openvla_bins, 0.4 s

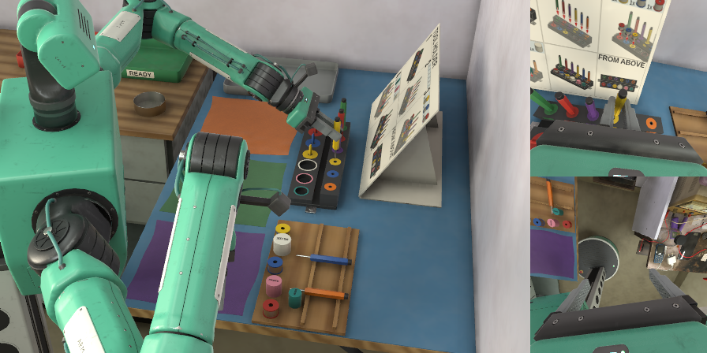R -80 146 1170, -8 80 59, 16 60 -79, 110. L 167 -103 1837, 81 55 22, -19 59 -78, 14. Base. Camera 1158, 0 -80 -60

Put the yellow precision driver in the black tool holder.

128 128 128 128 128 128 255 128 134 133 128 128 128 22 128 128 128
